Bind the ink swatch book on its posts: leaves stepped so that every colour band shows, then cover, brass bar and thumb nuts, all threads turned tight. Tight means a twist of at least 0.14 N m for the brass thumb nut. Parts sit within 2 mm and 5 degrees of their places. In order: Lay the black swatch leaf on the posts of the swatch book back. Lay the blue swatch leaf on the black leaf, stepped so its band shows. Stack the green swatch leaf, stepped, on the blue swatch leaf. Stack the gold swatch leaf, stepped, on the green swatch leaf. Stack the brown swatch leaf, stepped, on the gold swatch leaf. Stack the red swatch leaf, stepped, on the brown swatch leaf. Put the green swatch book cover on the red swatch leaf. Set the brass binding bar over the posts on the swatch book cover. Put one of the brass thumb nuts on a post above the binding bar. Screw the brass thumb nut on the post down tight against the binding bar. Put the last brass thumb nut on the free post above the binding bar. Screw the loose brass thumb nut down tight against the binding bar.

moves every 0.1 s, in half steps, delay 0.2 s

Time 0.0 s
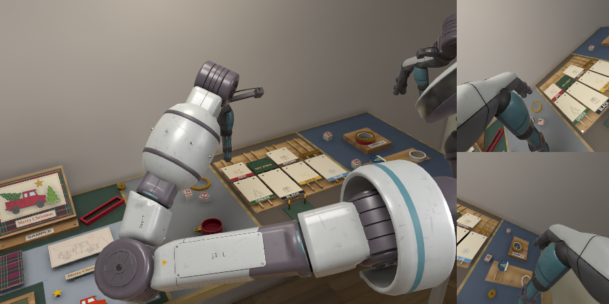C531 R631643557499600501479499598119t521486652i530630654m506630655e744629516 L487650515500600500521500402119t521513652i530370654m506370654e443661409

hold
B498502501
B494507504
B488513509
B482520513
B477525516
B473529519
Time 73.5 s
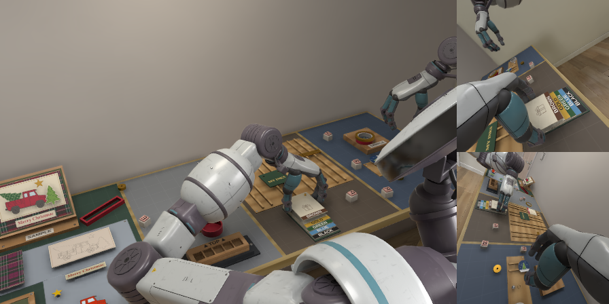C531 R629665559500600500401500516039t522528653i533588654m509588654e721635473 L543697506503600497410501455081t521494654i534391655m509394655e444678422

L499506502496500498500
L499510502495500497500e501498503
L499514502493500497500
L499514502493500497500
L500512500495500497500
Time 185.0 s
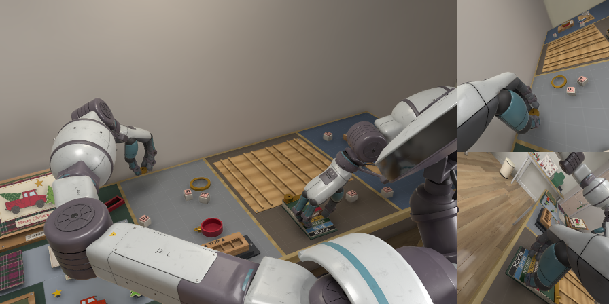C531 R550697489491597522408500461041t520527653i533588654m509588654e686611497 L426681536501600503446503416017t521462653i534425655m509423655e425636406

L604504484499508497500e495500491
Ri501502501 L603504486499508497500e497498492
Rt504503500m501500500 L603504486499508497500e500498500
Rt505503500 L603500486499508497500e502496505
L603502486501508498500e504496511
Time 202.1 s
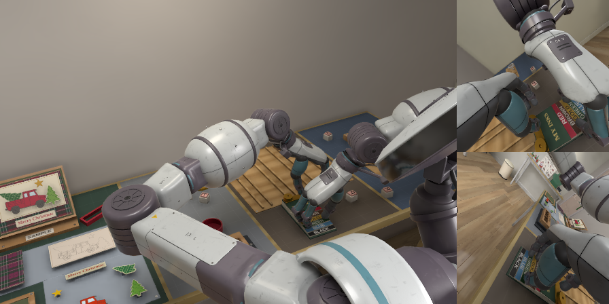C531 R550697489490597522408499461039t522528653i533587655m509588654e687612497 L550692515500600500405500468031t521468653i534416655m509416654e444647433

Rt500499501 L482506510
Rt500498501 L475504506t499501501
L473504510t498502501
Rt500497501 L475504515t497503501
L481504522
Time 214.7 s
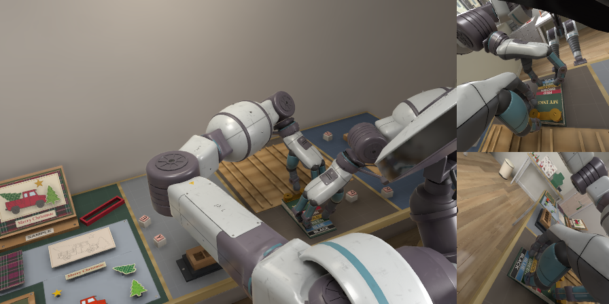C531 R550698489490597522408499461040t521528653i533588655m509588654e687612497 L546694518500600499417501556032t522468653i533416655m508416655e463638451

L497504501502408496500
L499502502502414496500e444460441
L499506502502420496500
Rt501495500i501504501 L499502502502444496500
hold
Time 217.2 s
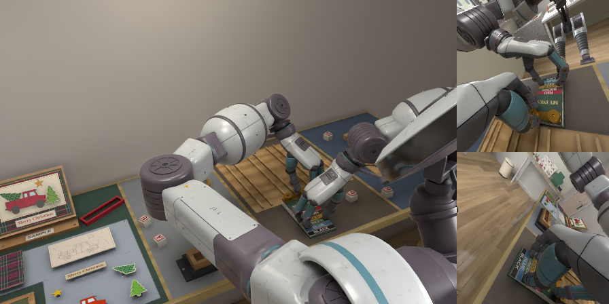C531 R550698489490597522408500461042t522526654i534589654m509589654e686612497 L545695518503600500422502563015t523461653i534428654m509424654e460639449

L504502502498574504500t499491497i499503499m500504498
L504500502498538504500t500499500i500501500m501500500e536476521
L504498502t499500500i500499500m500499500
Ri501503501 L502498501499502502500t499500500m500499500
Rt499501500 Lt499500500i500499500m500499500
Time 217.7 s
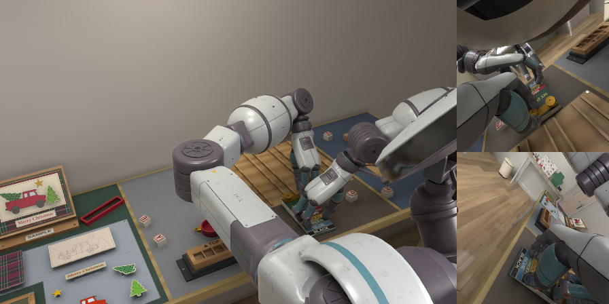C531 R550698489490597522408500461042t522527653i534589654m509589654e686612497 L545695519501600499471502596017t524463653i534427654m509423655e476636459

Lt499500500i500499500m500498500
Lt499503499i500495500m500495500
Lt498506499i500490500m500494500
Ri501502501 Lt497506499m500495500
L499502502t498503500i500495501
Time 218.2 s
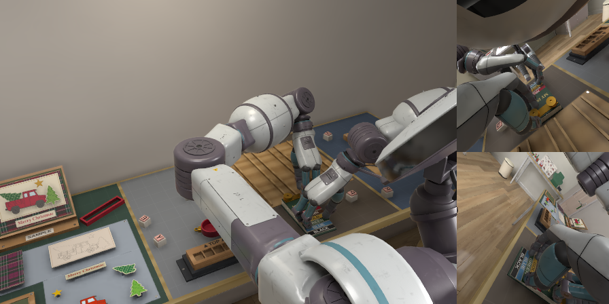C531 R550698489490597522408499461042t522527654i534589655m509589654e687612497 L546694518501600498471502596024t524466653i534423654m509419654e477635460

Rt499502499 L499502502500484500500t499499500
L499500502500448500500e460498477
L497500501500422500500
L497498501500412500500e424502450
L498500499501410498500e419500443
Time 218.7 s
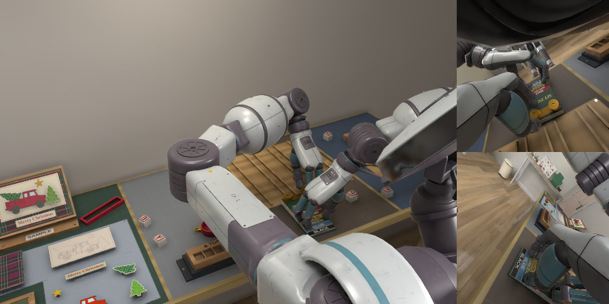C531 R550698489489597522408499461041t521527653i534589655m509589654e687612497 L546694518500600499449501586032t522469653i534416655m509416654e473635458

L497500501502410496500e418494438
L497502501502410496500
L499502502502408496500e427478433
Rt499501500m501499500 L497504501502410496500
Ri501503500 L497504501502414496500e449456443
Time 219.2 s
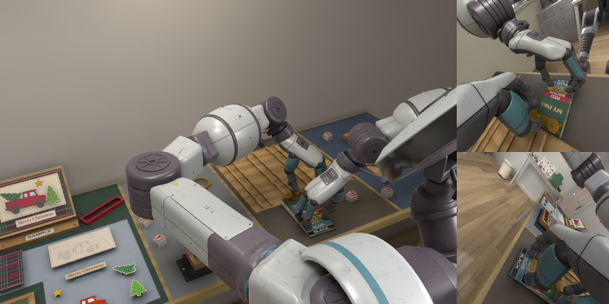C531 R550698489489597521408498461041t521527653i534588655m509589654e687612497 L546694518500600499402500520032t522468653i534416655m509416654e454634444

Rt500501501 L500504500502428496500
L500502500502460496500
hold
Rt500501500i500501500
Lt500499500i500503500m500502500
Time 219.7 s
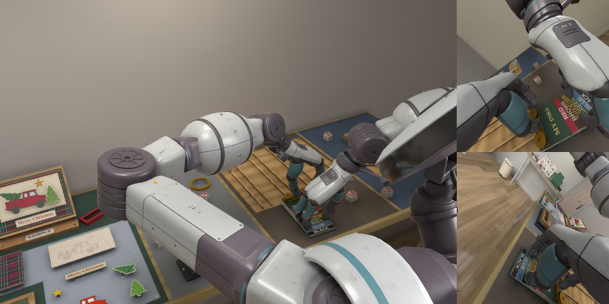C531 R550698489490597522408499461040t521528653i534589654m510588654e687612497 L546694518501600500407501463032t522468653i534416655m509416654e443623432

Lt500495500i500506500m500506500
Ri500501501 Lt500492500m500509500
Rt501500500 Lt500490501i500506500m500505500
Ri501500501 Lt500497501i500506500m500501500
Lt500499499i500502499m500503499
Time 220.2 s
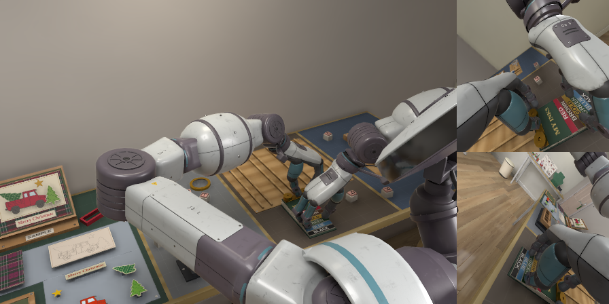C531 R550698489490597522408500461040t521528653i533589654m510588654e686612497 L546694518502600501407502463021t522463653i534422655m509422655e443624431

Lt500493496i499503498m499506497
Lt501487495i499504497m499509496
L499502502500508500500t501486496i499505499
Rt501500500 L498502504499538502500m500508497e515524520
L500504504499566502500
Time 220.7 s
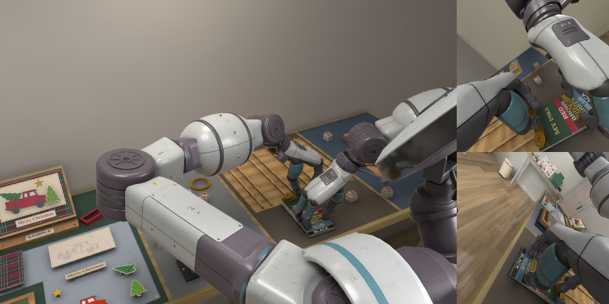C531 R550698489490597522408499461040t521528653i534589655m510588654e687612497 L546694518502600501407502463015t522461652i533427653m509423654e443624431

L500504504500580500500i499505498m500509497e545548551
Ri500501500 L501506503498588499500t498487496
L501506503497590501500e569526565
L502506505497590501500
Rt502501500 L503504503499592502500e581504564
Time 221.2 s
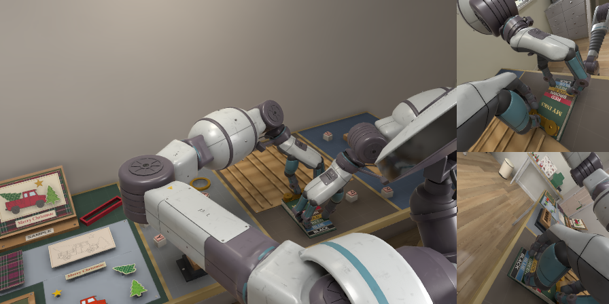C531 R550698489490597522408499461041t521527653i534588654m510588654e687612497 L545695518502600500404502528014t524461653i533428653m509424654e451634441

Ri500501501 L503504503498592504500
L505504504498590504500t496486496m500506498e583490554
L505504503497586503500t496488497i500504499m500505498
L504502502498558504500t498496499i500501500m500501500
L504500502498524504500t499500500i500499500m500499500
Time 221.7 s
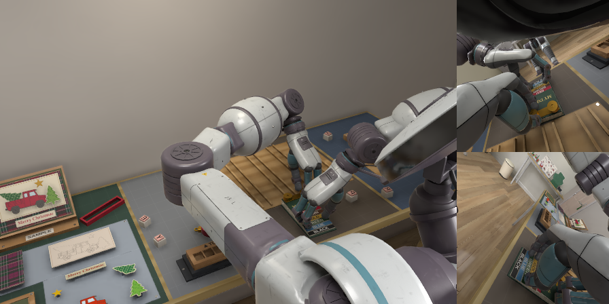C531 R550698489490597522408499461041t521527653i534588655m510588654e686612497 L545695518502600499456502590014t525461653i533428653m509425654e471635456

L504500500t498500500
L504500502t498500500i500499500m500498500
Lt498500499i500499500m500498500
Rt502501501 Lt498502499i500497500m500497500
Lt496505499i500493500m500493500
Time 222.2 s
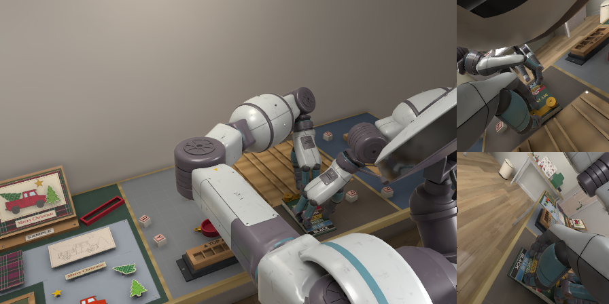C531 R550698489490597522408499461040t521527653i533588655m510588654e687612497 L546694518500600498473502596018t527464653i533426653m509424654e477635460

Lt495506500i500492501
Ri501501500 Lt495505500i500493501
L499502502500496500500t498501501e494494495
L499502502501466498500t500499500m500499500e472498485
Rt502500500 L499502502501432498500t500498500
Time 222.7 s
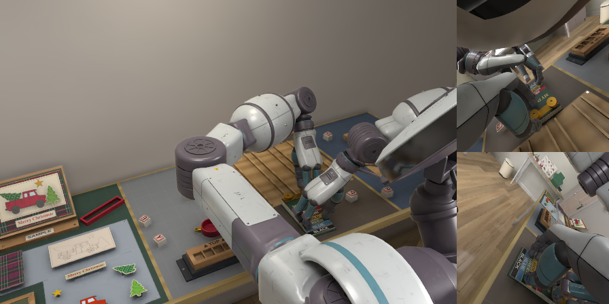C531 R550697489490597522408499461040t521528654i534589655m510588654e686612497 L546694518500600498472502596033t521470653i533417654m509417654e477635460

L497504501501414498500e426510455
Rt502499500i500499500 L497502501501410498500e422500449
L497500501499408497500i501499500
L499500502499408497500e421492437
Rt502500500 L497502501502408496500
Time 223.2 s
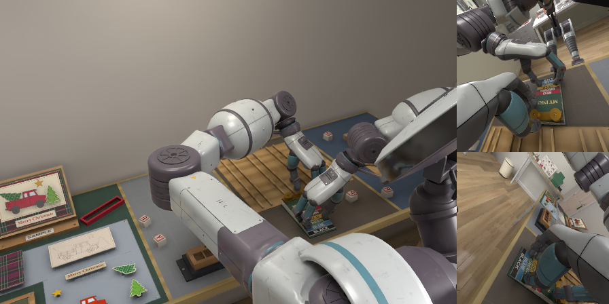C531 R550698489490597522408500461040t521528653i534589655m510588654e686612497 L546694518500600499419500559032t521469653i533417654m509416654e464635452

L497502501503410497500e428472432
L498506499502414496500
Rt502500500 L499504502502418496500e459444450
L499504502502440496500
hold
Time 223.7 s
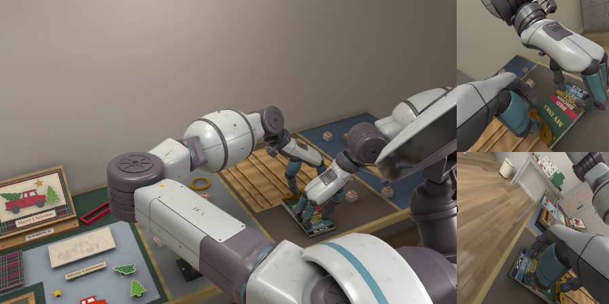C531 R550698489490597522408500461040t521527653i534588654m510588654e686612497 L546695518501600500402500481032t521469653i534416654m509416654e446629436

L497504501501494498500
L499504502t500501500
L499502502t500497500i500503500m500503500
Lt500494500i500507500m500506500
Lt500490500i500510500m500509500
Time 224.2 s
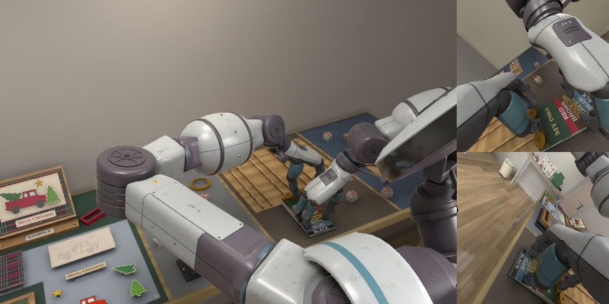C531 R550698489490597522408499461041t521527653i534588654m510588654e686612497 L546695518502600501407502462032t521469653i534416654m509416654e443622431

Lt500501500i499500500m500499500
Lt500497499i499500499m500500499
Lt501492498i499501499m500502499
Lt501485496i499507498m500508498
Lt501485496
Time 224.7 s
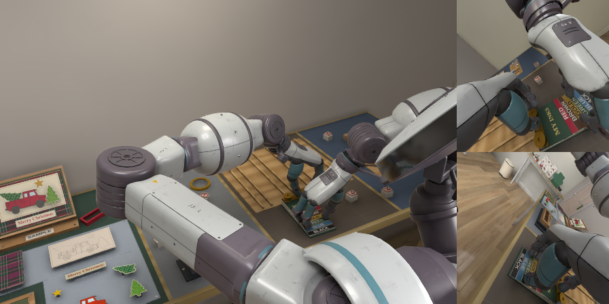C531 R550698489490597522408499461041t521527653i534588654m510588654e686612497 L546694518502600501407502462022t521464653i533421654m509420654e443622431

Ri500500501
Li500503500m499507498
L501502503500520500500
L501504503499552502500t501486496i500504499
Rt502501500 L500506504499574502500m500507497e536554545
L503506503498584499500t499486496m500507497e551544557
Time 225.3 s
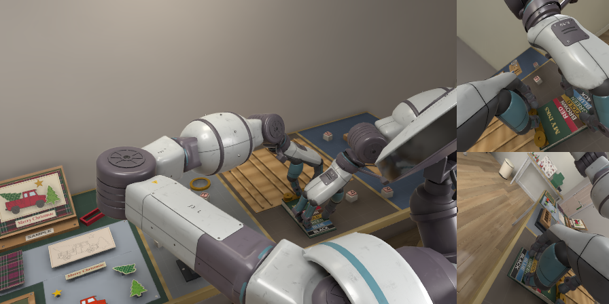C531 R550698489490597522408499461040t522527653i533588655m510588654e687612497 L546694518502600501405502467016t522461652i533426654m509423654e443624432

Ri501501500 L503506503498590499500
L503506503497592501500e575524567
L505504504497592501500
Ri501501500 L505504503499592502500t496486496m500506498e586502566
L505506503499592502500
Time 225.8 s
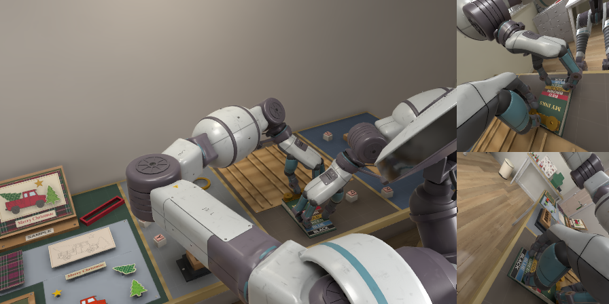C531 R550698489490597522408499461040t522527653i534588655m510588654e687612497 L545695518502600500409502541014t525461652i533427653m508424653e456635446

L506504501498592504500e585490555
L506504501497578503500t496492498i500501500m500503499
L506500501497544503500t499498500m500501500
Rt500501501i500501501 L504500500499516502500t498500500i500499500m500499500
L503500499t497500500m500498500
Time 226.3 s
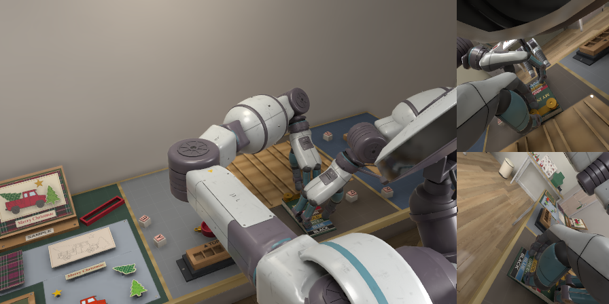C531 R550698489490597522408499461040t522528653i534589654m510588654e686612497 L545695519501600499466501594014t528461653i533427653m508425653e475635459

Lt497500499i500499500m500497500
Lt498500499i500498500
Lt498502499i500496500m500495500
Lt498502499i500496500
Lt498502500
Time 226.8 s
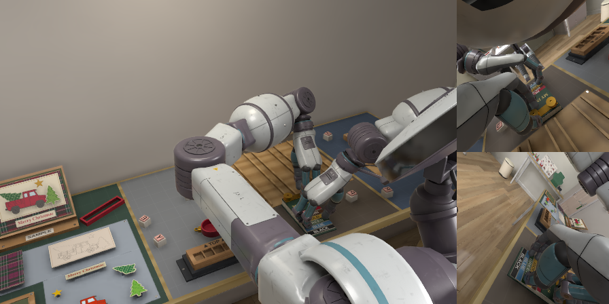C531 R550697489490597522408500461040t522528654i534589655m510588654e686612497 L546694518501600499472501596020t527465653i533426653m508423653e477634460

Rt500499499 L501502503498486499500
L501502503498452499500t500500501e468500483
L500502504500424500500i500498500m500499500
Ri501500500 L497500503500412500500t500499500e425502452
L497502501501410498500
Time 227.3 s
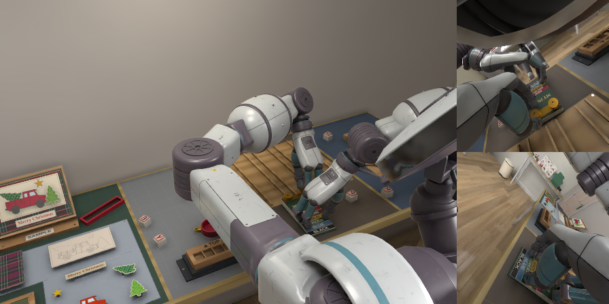C531 R550698489490597522408499461040t522528653i534589655m510588654e686612497 L547695518501600498458502591027t525468653i533422653m508419653e475635459

L497500501501408498500e415496437
L497502501501408498500t498500500i500498501m500499501e418488434
Rt499500501i500501500 L499500502502410496500e424480432
L500502500502412496500e433466434
L500502500502414496500
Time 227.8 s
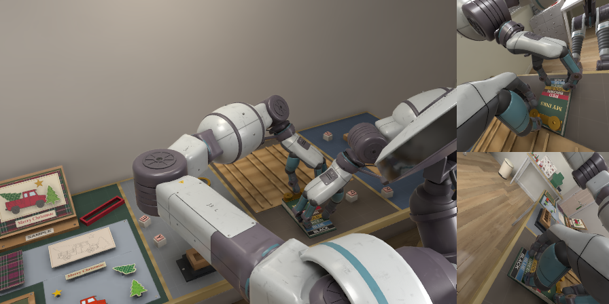C531 R550698489490597522408499461040t522527653i534588654m510588654e687612497 L546694519500600499405500530028t525467653i533420653m508418653e455633445

L499504502502424496500t499500500i500499500e461446451
L499504502502456496500t499501500m501499500
L499502502t498501500i500498500
Ri501500501
Lt499499500i500501500m500502500
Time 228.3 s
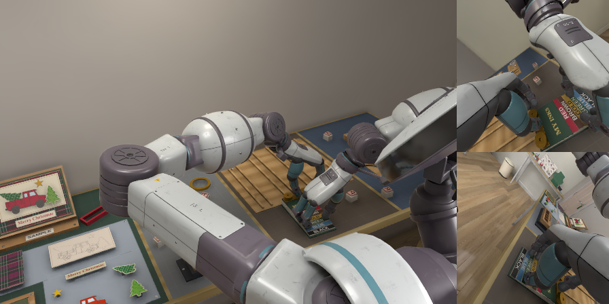C531 R550698489490597522408500461040t521528653i533589654m510588654e686612497 L547694519501600500407501464029t523467653i533418654m509417654e444622433

L499502502500498500500t499496500i500503500m500505500
hold
L499502502t500496500i500503500m500505500
Lt500501500i500504500m500505500
Rt500499500 Lt500502500m500505500
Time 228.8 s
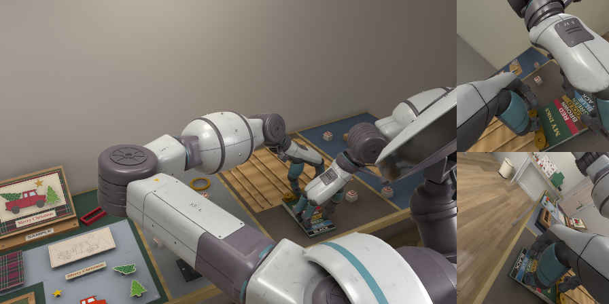C531 R550698489490597522408499461040t521528654i534588655m510588654e686612497 L547695519502600500407502463026t521466653i533419654m509420654e444622432

Ri501501500 Li500504500m500499500
Li500504500
hold
Li500504500
Li500504500
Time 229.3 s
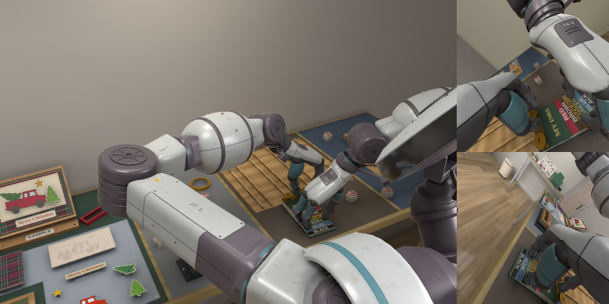C531 R550698489490597522408499461040t521528653i534588655m510588654e686612497 L547695519502600500407502463023t521467653i534424654m509422655e444622432

Lt500498500i500499500m500501500
Lt501488498i499502499m499506498
Lt500498500i500501500m500502500
Lt500498500i500500501m500501500
Lt501489497i500503499m500505498
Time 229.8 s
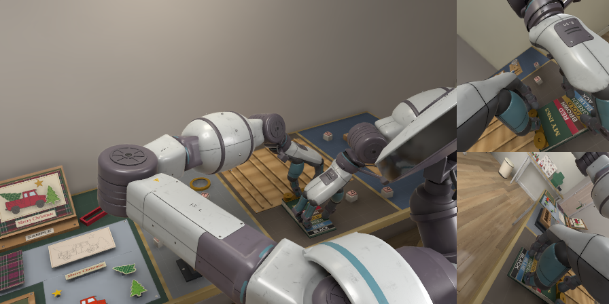C531 R550698489490597522408499461040t521528653i534588654m510588654e686612497 L546695519502600500407502463019t521465653i533427654m509423654e443622432

Lt502479494i499508497m499509496
Lt502476492i498510496m499511495
L501502503500508500500i498508497
L501502503500536500500t502477493i498509497m500512496
L500504504500564500500
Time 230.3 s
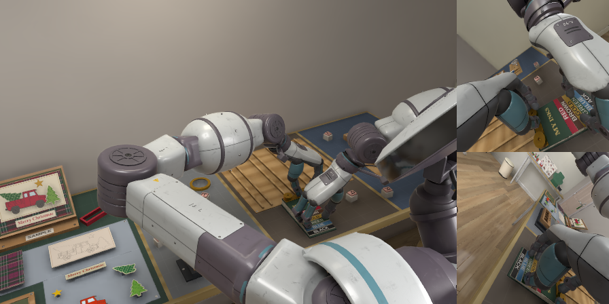C531 R550698489490597522408500461040t521527653i534588654m510588654e686612497 L546695518502600500407502463015t521462652i533430654m509423654e443622432

Rt500499500 L500504504498582499500e545552551
L503504503498592499500t498478493
L502504505500596500500e576526570
Ri500502501 L504504506499596502500
L504504506499596502500t491480493e588504567
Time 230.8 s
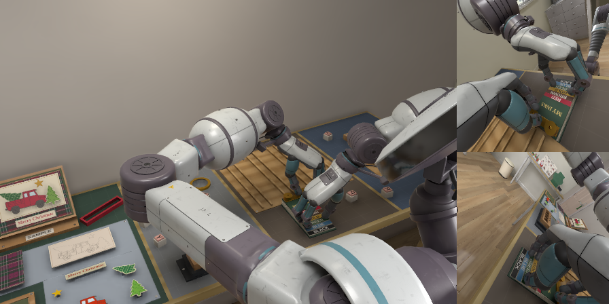C531 R550698489490597522408499461040t521527653i534588654m510588654e686612497 L546695518502600500404502528011t529460653i533431654m509426654e451634441

L505504504497592501500
L505504504497568501500t488480493m500508496e566494544
L505504504499534502500
Rt501500500 L505502504499512502500t486480493
Ri501503501
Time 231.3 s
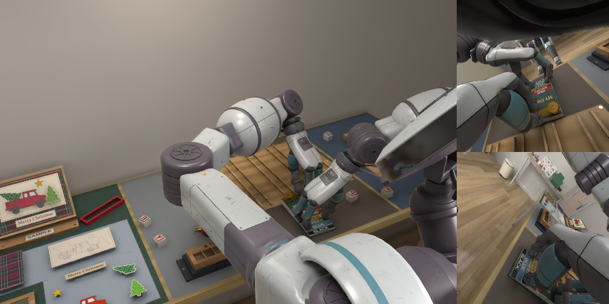C531 R550698489490597522408499461040t521527653i533588655m510588654e686612497 L546695518502600498447502585010t531459652i533431654m509427653e470635456

Lt485481492
Lt484481492
Rt500501500
L507504503500522500500
L507504503500548500500
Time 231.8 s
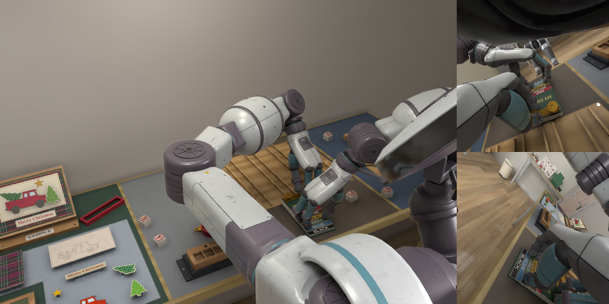C531 R550698489490597522408499461040t521527653i533588655m510588654e687612497 L545695518501600498448502586010t530459652i533431654m509426654e472635457

L507502503500546500500
Rt501501500i501504500 L507502503498526499500t485480493i499507497e525494514
hold
L507502503500504500500
hold
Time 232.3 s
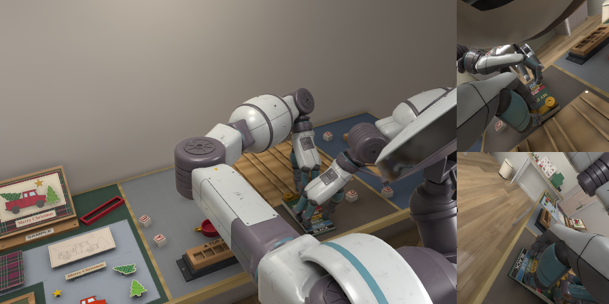C531 R550698489490597522408499461040t521527653i534588654m510588654e687612497 L545695519501600498472502596011t529460652i533431654m509426653e477635460

Rt500501501i501503501
Lt493484495i499506498m500508497
L508502502t493492498i500503499m500504499
L508498502t499500500i500499500m500499500
Lt499500500
Lt498500500
Lt498501500i500499500m500499500
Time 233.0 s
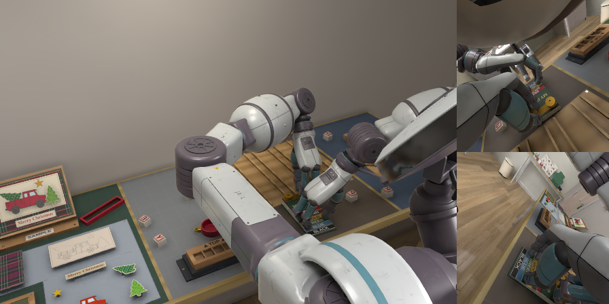C531 R550698489491597522408500461040t522528654i534589654m510588654e686612497 L546695519500600498472502596012t531460653i534430654m509425654e478634460

Rt500499500 Lt497501500i500498500m500498500
Lt495505499i500493500m500494500
Ri501502501 Lt491508499i500487500m500493500
Rt500499500 Lt489509499i500488500m500494500
Lt490507500i500494501m500496501
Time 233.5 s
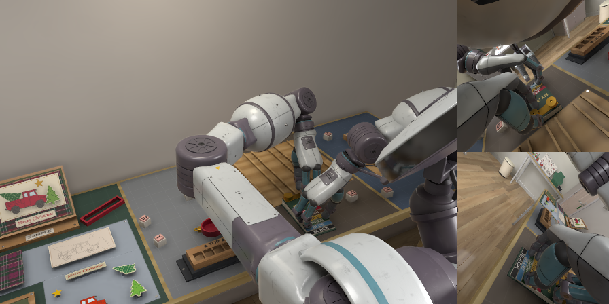C531 R550698489490597522408500461040t522528653i534589654m510588654e686612497 L546694519500600498473502596022t530465653i534424654m509421654e478634460

L498500504500474500500t497501501
L498500504500438500500t501497501e450504470
L498500504501416498500
Rt499498500 L499498502501410498500e423500451
L499500502501408498500
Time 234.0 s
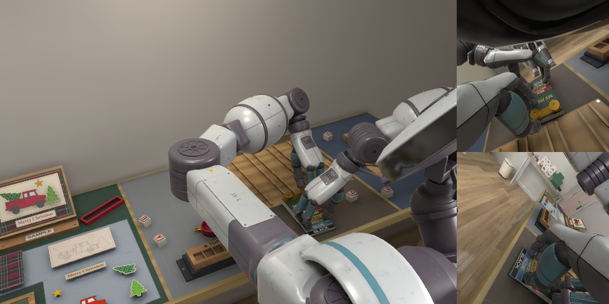C531 R550698489490597522408499461040t522528653i534589655m510588654e687612497 L547694519500600498446501584034t521470653i534416655m509416655e474635458

L499498502501408498500e418492438
L497500501502410496500e422482435
L497500501502410496500
L497504501502412496500e435468435
Ri500503500 L500504500502414496500
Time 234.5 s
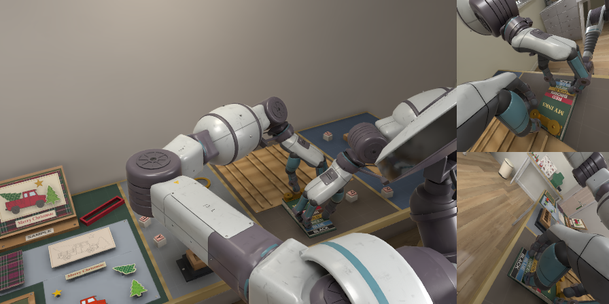C531 R550698489490597522408499461040t521527653i534588655m510588654e687612497 L547694519500600499401500517033t521469653i534416655m509416655e454632444

L500502500502434496500e468450459
L500500500502468496500
hold
hold
Ri501502501 Lt500496500i500504500m500504500
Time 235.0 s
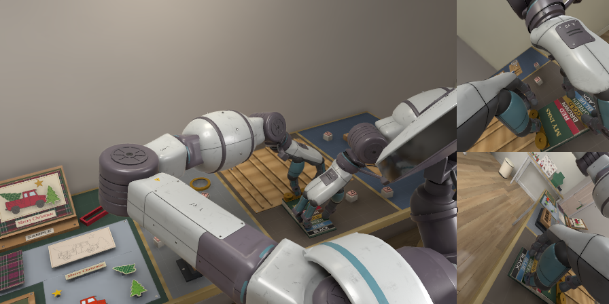C531 R550698489490597522408499461040t521528653i533589654m510588654e686612497 L547694519502600500407502463033t521469653i534416655m509416655e444622432

Lt500495500i500506500m500505500
Lt500495500i500506500m500505500
Rt500499500 Lt500501500i500506500m500506500
Lt500501500i500506500m500505500
Li500506500m500506500
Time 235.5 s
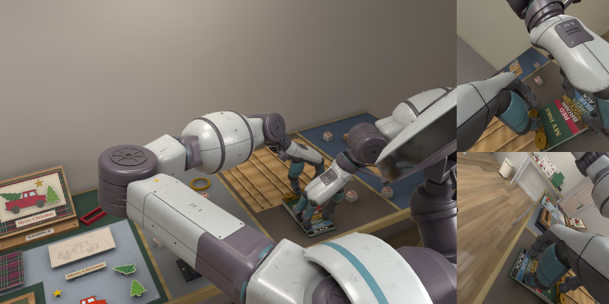C531 R550698489490597522408499461040t521527653i533588654m510588654e686612497 L547694519502600501407502463024t521466654i534422655m509421655e444622432

Ri501503501 Li500505500m500506500
Rt500499501 Lt500495499i499502499m500502499
Lt501488497i499504498m500504497
Lt501483495i499505497m499506496
L498504504500518500500t501487497i499504498m499505497
L500504504500548500500t501486497i499504499m499507497e519540526
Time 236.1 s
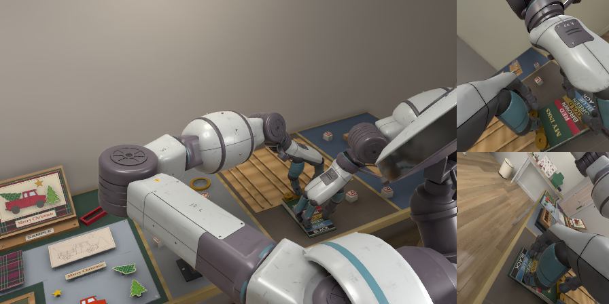C531 R550698489490597522408499461040t521528653i534588655m510588654e687612497 L547694519502600501407502463018t521465653i533429654m509425655e444622432

L500504504500570500500t501485496i499505498m500508496
L502506505500578500500t500483495i499507497m500509496e546548552
L501506503497578501500t498481494i498509497
L501506503497576501500t495479493i498510496m500508497e562520557
L502506505497560501500t494480493
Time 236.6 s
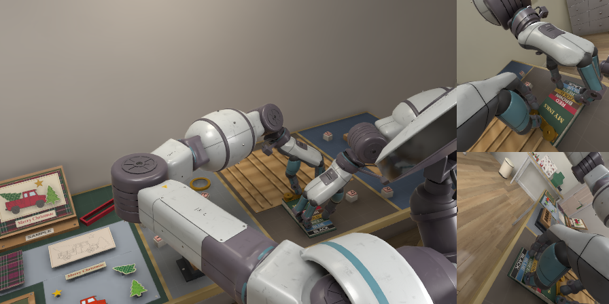C531 R550698489490597522408500461040t521527654i534588655m510588654e686612497 L546694519502600501400502507013t527462653i533429654m508428653e449632439

L502508505499532502500t492481494
L503510503499512502500t496486496i499504499
hold
Lt497486495i499505498m500508496
Ri502504500
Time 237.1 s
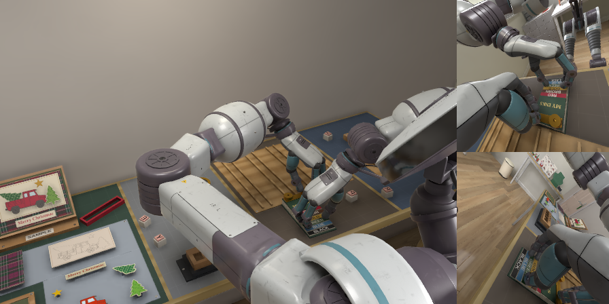C531 R550698489490597522408499461040t521527654i534588655m510588654e686612497 L546693519501600500412501547004t527455651i532433652m508428654e459634448

Rt500499499
Lt496489496i499503499m500506497
Ri501503501 L503508503t495498499i500495501m500499499
Ri500503501 Lt494510502i501486502m500491500
Rt501504500i499500500m499498499 Lt494514502i501485502m501488501
Rt501509499i499497500m499496499 Lt493516503i501486502
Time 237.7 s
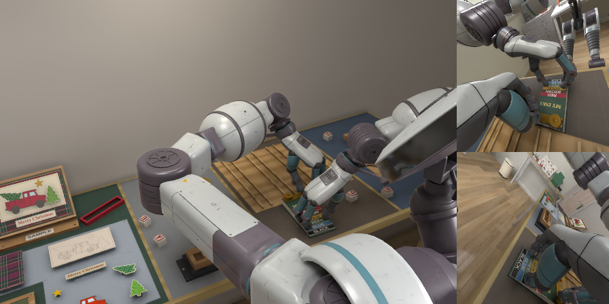C531 R550698489490597522408499461041t521527652i534589654m510588654e686612497 L546693519501600499412501547004t528455651i532433652m509428653e459634448

Rt501512499i499495500m499495499 Lt492516503i500494501
Lt493514502
Rt501504500m500499500 L500502504t498505500i500499500m500498500
Rt501498501i500498500m500502501 L501494503t501499500i500498500
Rt500496501i500499500m500503501 L499496502499496497500t502497500
